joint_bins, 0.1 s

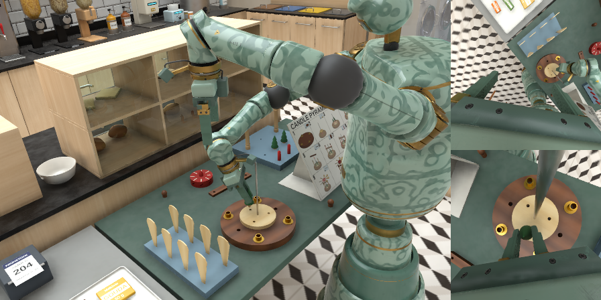R joints 78 -2 -97 50 -113 107 19, 450 5 98, -42 2 -91, 5 100 0, 24. L joints 135 38 -113 78 162 -123 79, 507 266 480, 0 0 -100, 0 -100 0, 110. Torso joints 369. Base. Camera 374 1057 853, 12 -87 -48, -99 -9 -7

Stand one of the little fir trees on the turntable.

127 129 128 129 128 127 129 0 128 128 128 128 128 128 128 255 128 128 128 128
